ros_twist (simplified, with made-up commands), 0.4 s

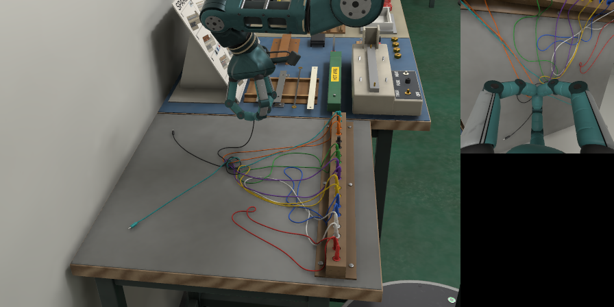R 430 -45 95, -13 31 -94, 53 82 19, 2, tips 0 -9 137, 7 4 136, -9 5 137. Base. Camera 290 978 677, 16 -83 -54, -99 -16 -6

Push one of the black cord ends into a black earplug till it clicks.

twist: {linear: {x: -0.041, y: 0.009, z: -0.010}, angular: {x: 0.10, y: 0.13, z: 0.23}}
gripper: {position: 0.000}
thumb: {thumb_x: 0.000, thumb_y: 0.000, thumb_z: 0.000}
index: {index_x: 0.000, index_y: 0.000, index_z: 0.000}
middle: {middle_x: 0.000, middle_y: 0.000, middle_z: 0.000}
cmd_vel: {linear: {x: 0.000, y: 0.000}, angular: {z: 0.000}}
